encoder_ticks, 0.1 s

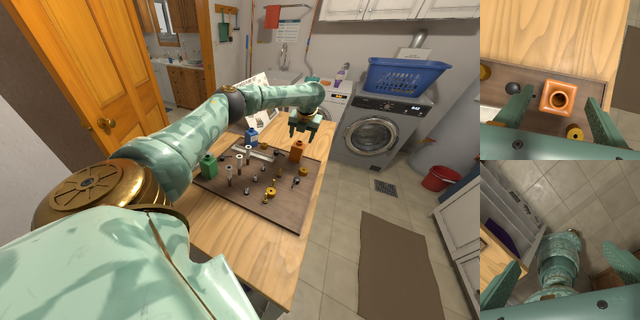R joints 127 32 -98 106 151 -110 108, 432 -115 260, 0 0 -100, 0 -100 0, 110. L joints 103 39 -100 53 108 -85 64, 686 407 130, 31 15 -94, 39 -92 -1, 70. Torso joints 303. Base. Head 55 39. Camera 129 70 489, 45 63 -63, 82 -57 0
3499,2411,932,3257,3767,793,3282,110,3225,2493,912,2654,3280,1086,2773,70,303,0,0,2048,2673,2493

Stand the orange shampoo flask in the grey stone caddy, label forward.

3499,2410,932,3257,3768,792,3282,110,3215,2491,882,2655,3278,1128,2766,70,302,0,0,2048,2673,2493
